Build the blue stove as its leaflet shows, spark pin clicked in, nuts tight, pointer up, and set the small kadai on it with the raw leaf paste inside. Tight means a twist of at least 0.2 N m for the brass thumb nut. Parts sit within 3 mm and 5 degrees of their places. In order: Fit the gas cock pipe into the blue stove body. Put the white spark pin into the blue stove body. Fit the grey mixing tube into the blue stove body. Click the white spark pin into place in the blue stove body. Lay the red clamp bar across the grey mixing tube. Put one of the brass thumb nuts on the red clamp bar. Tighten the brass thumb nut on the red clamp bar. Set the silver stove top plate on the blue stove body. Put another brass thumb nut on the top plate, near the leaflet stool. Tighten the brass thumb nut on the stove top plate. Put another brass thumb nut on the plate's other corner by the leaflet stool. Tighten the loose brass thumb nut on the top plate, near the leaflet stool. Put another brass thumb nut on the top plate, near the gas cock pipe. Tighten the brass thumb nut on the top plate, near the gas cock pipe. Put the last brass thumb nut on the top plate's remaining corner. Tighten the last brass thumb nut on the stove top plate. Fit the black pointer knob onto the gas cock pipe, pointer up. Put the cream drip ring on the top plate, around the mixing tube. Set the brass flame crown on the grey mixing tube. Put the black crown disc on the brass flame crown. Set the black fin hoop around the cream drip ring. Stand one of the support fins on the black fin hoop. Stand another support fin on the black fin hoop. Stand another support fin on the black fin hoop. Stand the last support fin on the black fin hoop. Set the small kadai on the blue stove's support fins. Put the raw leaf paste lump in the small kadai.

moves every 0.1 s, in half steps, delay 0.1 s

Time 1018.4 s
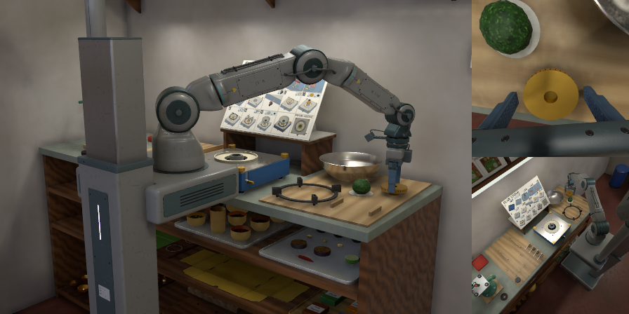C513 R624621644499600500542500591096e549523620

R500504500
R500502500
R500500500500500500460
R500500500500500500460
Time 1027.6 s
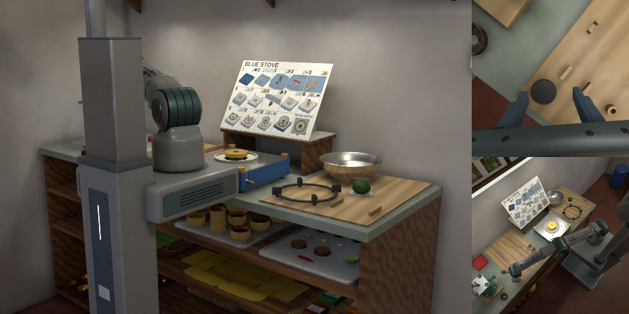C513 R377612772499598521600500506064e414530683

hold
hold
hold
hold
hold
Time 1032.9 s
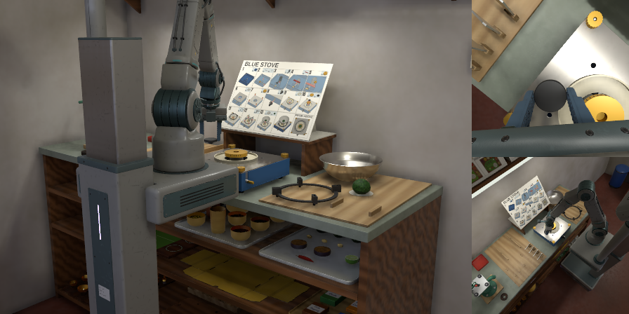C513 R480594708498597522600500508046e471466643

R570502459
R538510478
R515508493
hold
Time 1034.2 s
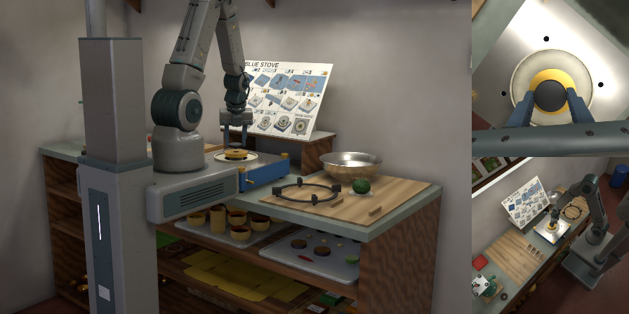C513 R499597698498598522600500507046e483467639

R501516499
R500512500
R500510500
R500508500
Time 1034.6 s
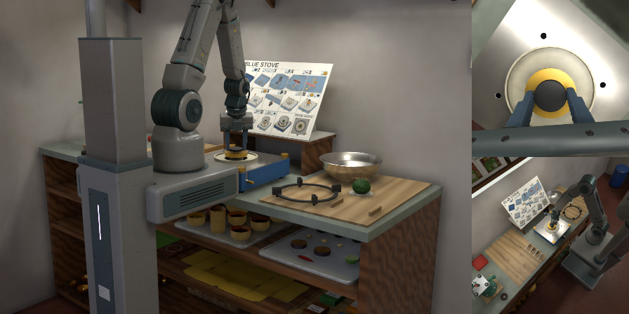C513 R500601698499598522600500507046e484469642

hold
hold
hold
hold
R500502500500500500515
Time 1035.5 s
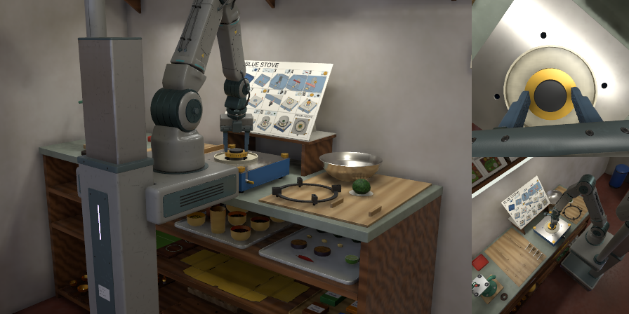C513 R500602698499598521600500507059e485469642

R501460499
R512454479497500500500
R531476441494498500500
R549504411492498500482
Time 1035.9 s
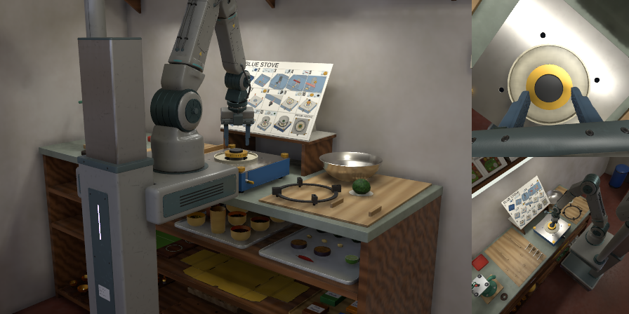C513 R501595695499598520600500507059e482466637

R557516397489500500500e519494471
R556522393487500499500
R556524393487498499500
R558524393487498499500
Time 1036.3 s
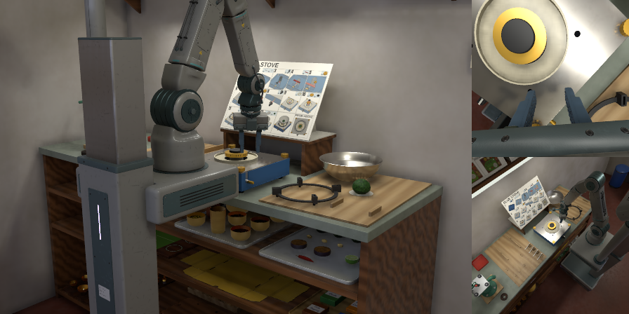C513 R513599674499599513600500508041e486465631

R560524391487498499500
R557524391487498499500
R557522394487500499500
R549524411490500499500
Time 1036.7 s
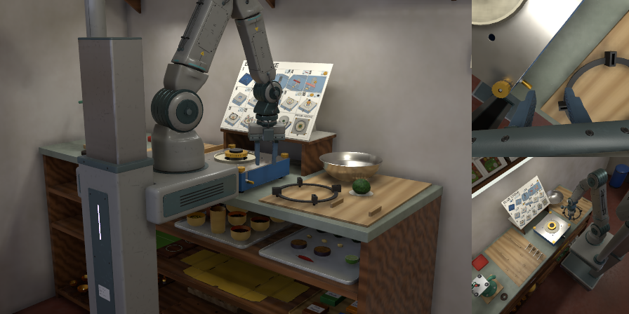C513 R525604651499600504600500509041e494466626

R531530441
R516526469496500499500
R505514489
hold
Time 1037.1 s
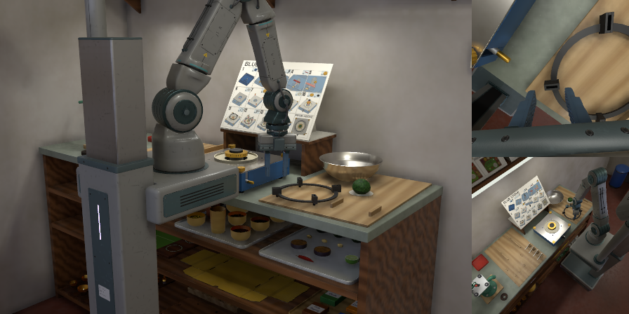C513 R531609639500600500600500509041e501469624

hold
hold
R503522497500498500500
R504542493
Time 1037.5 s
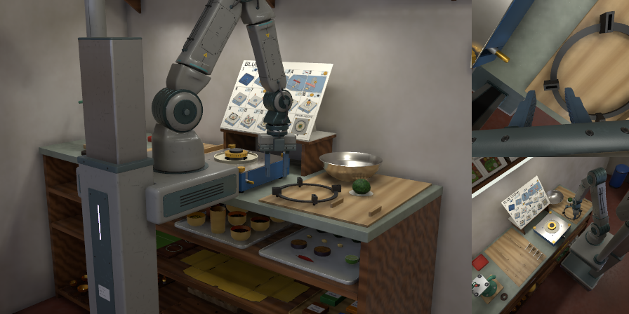C513 R531609640500600500600500509041e502469624

R506548494
R503540497
R500528500
R500518500
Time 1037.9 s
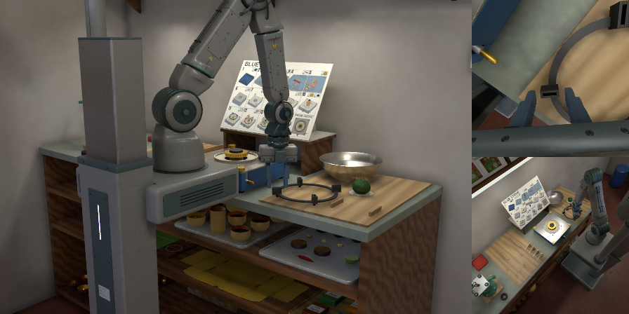C513 R532619639500600500600500510041e510475628

R500508500
hold
hold
R500500500500500500460
R500500500500500500460
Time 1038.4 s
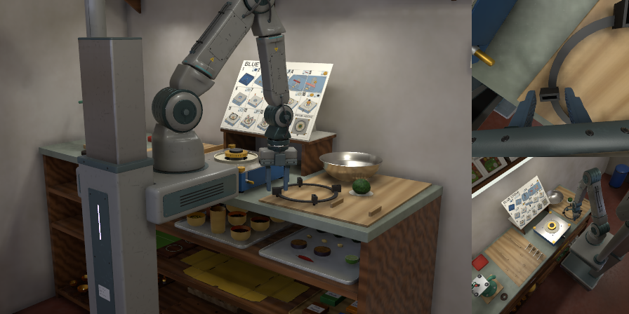C513 R532620639500600500600500510041e512476629

R500500500500500500471
hold
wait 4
R500468500
R497434506
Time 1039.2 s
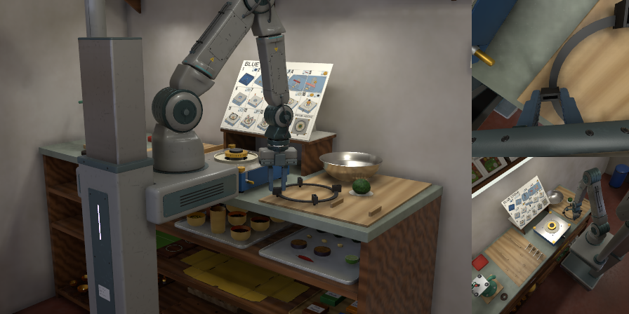C513 R532620639500600500599500510028e512476629

R487410534
R472408567
R460414591
R448426597501500499500
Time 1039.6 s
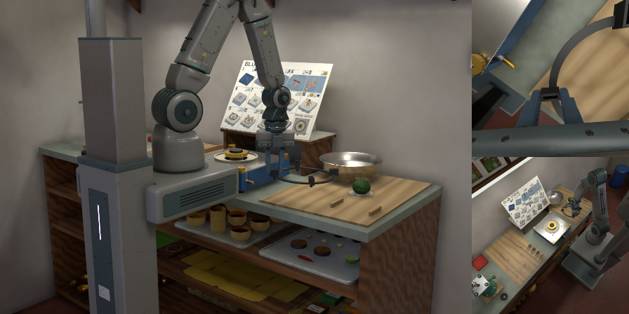C513 R529605645499600500600501510028e496467625

R434442598
R419458594501502499500
R404468588
R396472580503502497500
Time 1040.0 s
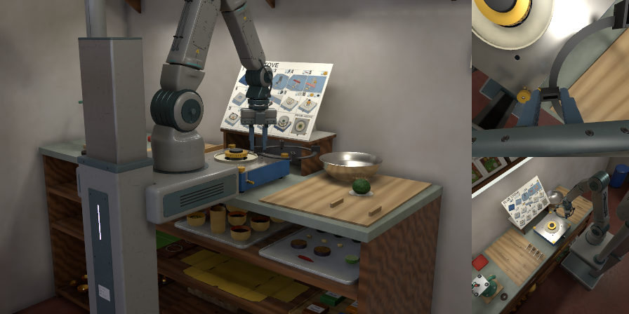C513 R515592665499600500600501509028e482462626

R391478573
R390488572
R396508577
R406528578501502499500
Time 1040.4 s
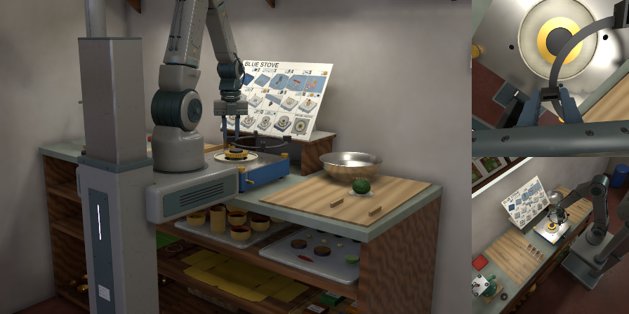C513 R493588681500600501600500507028e472461629

R429538562
R454536542e486522555
R481522520503500500500e489512531
hold
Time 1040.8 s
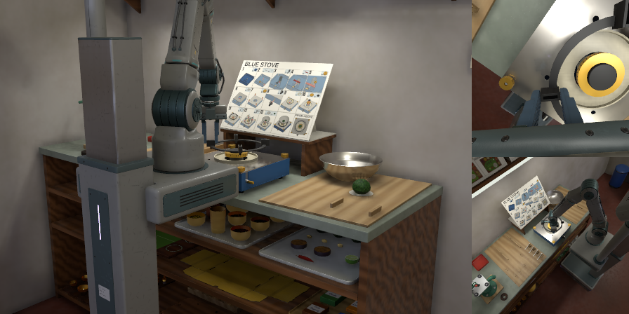C513 R477595695500600501600500507028e470465642

hold
hold
R501518499499500499500
R500538497497498500500
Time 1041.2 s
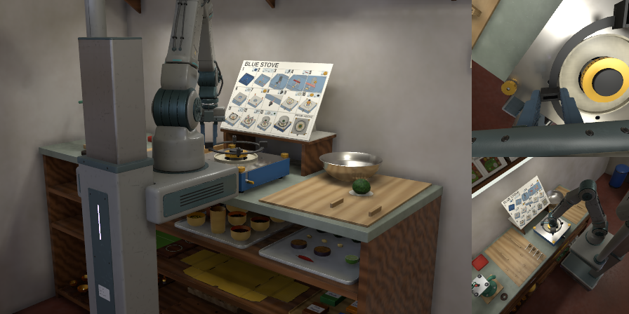C513 R476596695500600502600500507028e469466643

R500538497
R500524500
R501510499
R500508500
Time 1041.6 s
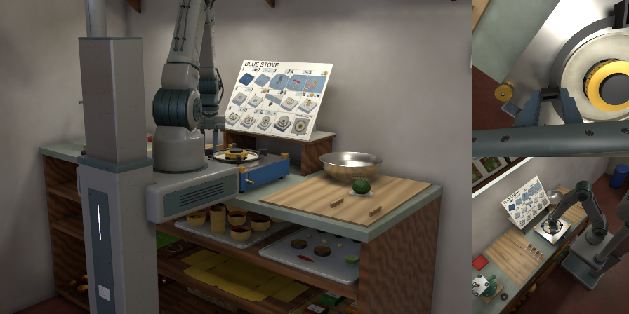C513 R476603695499600500600501507028e471469649

R500506500
R500508500500500503500
R500510500
R500514500
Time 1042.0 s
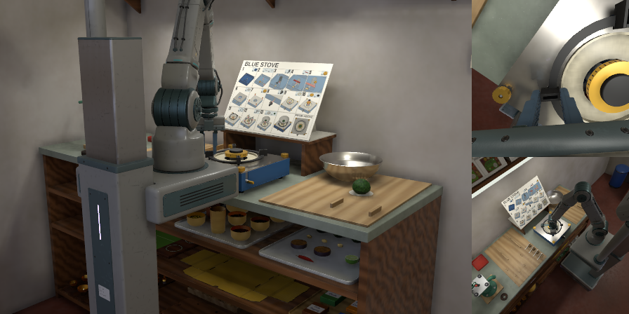C513 R476604695500600501600500507028e470470650

hold
hold
hold
R501498501
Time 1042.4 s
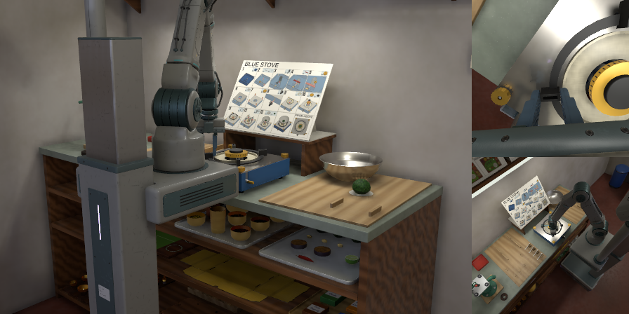C513 R476605695499600500600500507028e471470651

R501496501
R501496501500498500500
hold
R500500500
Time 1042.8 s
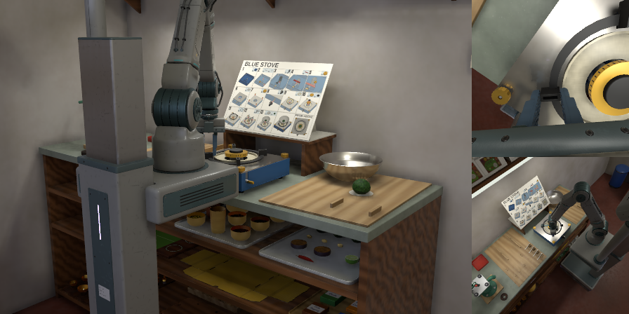C513 R476605695500600500600500508028e471470651

R500504500
hold
hold
hold
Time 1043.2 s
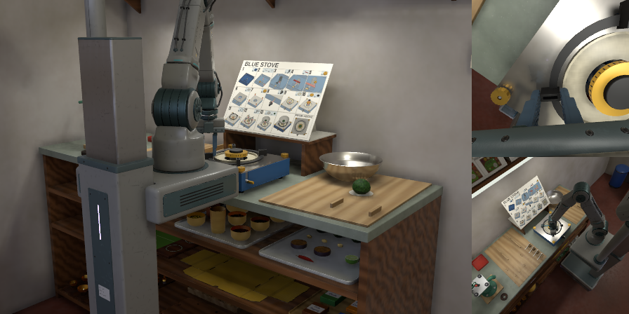C513 R476605695500600500600500508028e471470651

R501496501
R501490501
R501484501
R500482500
hold
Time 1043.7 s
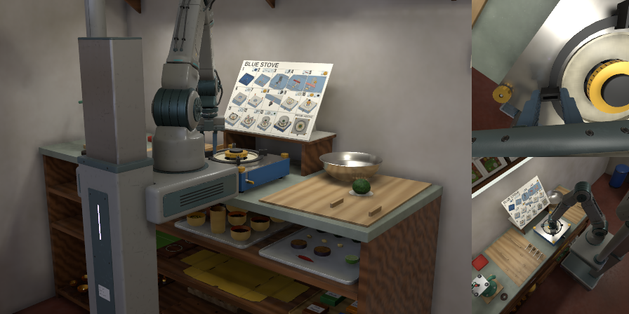C513 R476603695500600500600500508028e471470650

hold
hold
R501498501500498497500
R501500501497498497500
R501504501
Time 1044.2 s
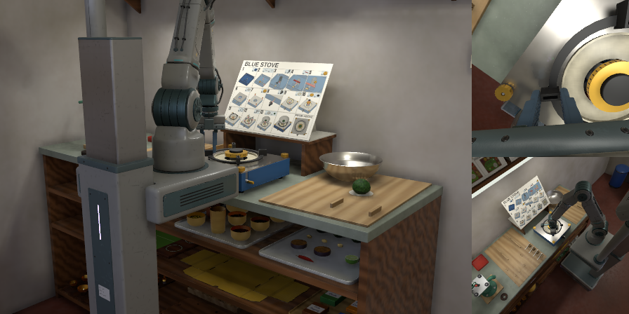C513 R476603695499600500600501509028e471469649

R500508500
R500508500
R501510499
R501508499
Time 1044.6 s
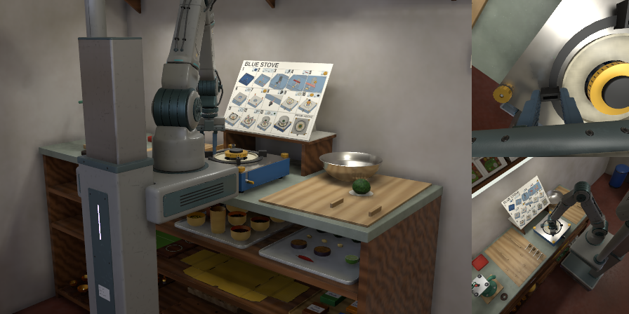C513 R476604695499600499600501509028e471470651

R501506499500500497500
hold
hold
R500500500
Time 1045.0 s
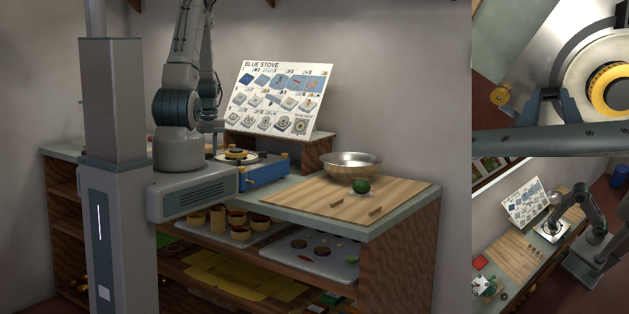C513 R476606695500600499600500509028e471471652

hold
R500502500501500501515
R500502500501500501506
hold
hold
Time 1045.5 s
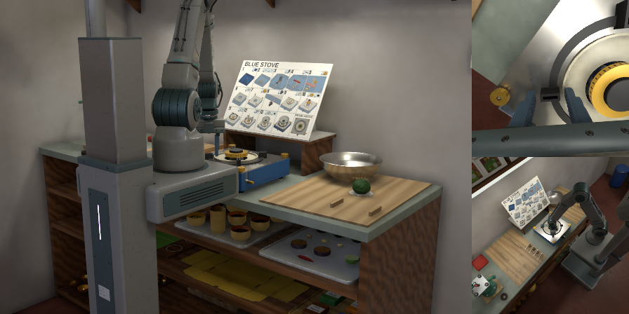C513 R476606695500600499600500509033e471471652

R500494500
R501466501
R506442511500496500508
R524452550500484500500
